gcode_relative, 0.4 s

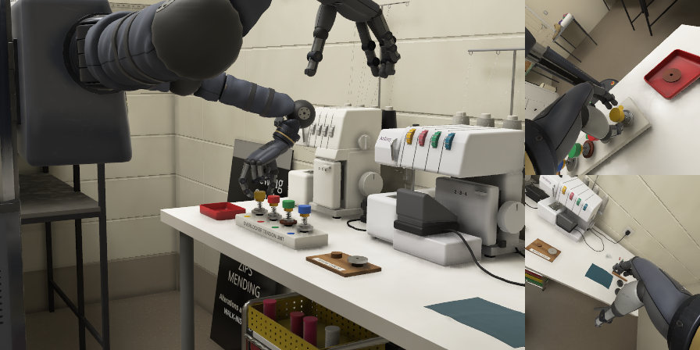R 380 -362 1138, 0 0 -100, 100 0 0, 96, tips 15 -12 123, 21 106 124, 4 106 125, -13 107 122, -28 104 102. L 554 317 832, 0 0 -100, 100 -7 0, 36, tips 14 -21 125, 24 -72 125, 7 -73 125, -10 -41 63, -22 -40 56. Base. Camera -169 -1252 1134, 42 90 -15, 91 -42 1

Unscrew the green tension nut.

T2 G91 G1 X1.4 Y-11.5 Z23.1 A0.0 B0.0 C0.0 S36.5
T2 M100 (ring) 0.0 -0.2 1.0
T2 M100 (little) 0.5 0.0 3.1
